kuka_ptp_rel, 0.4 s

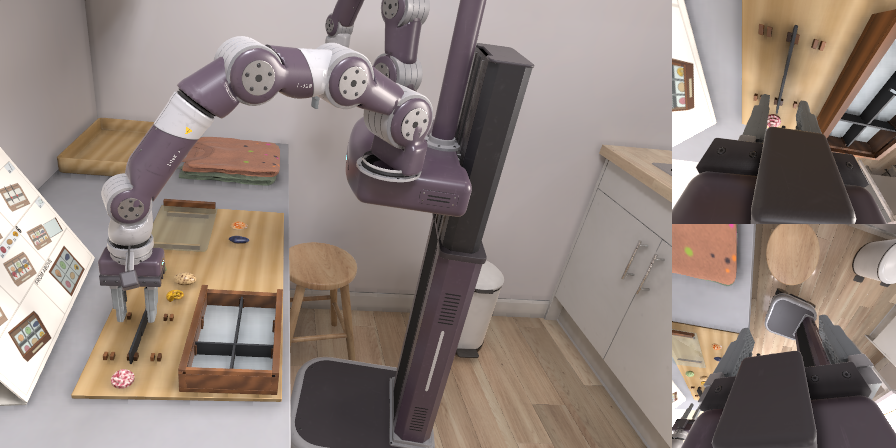R joints 47 4 17 131 0 29 8, 237 -378 1076, 0 0 -100, -83 -56 0, 94. L joints 35 62 13 68 1 37 -113, 468 466 889, 0 -1 -100, -98 -22 0, 40. Torso joints 802. Base. Camera 118 1144 1488, 3 -88 -47, -99 -10 12

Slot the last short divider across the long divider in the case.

R: PTP_REL {A1 -0.05, A2 0.02, A3 -0.02, A4 -0.04, A5 -0.03, A6 0.05, A7 0.08}
L: PTP_REL {A1 -0.26, A2 1.22, A3 -0.12, A4 -1.15, A5 -0.30, A6 -0.16, A7 -0.65}
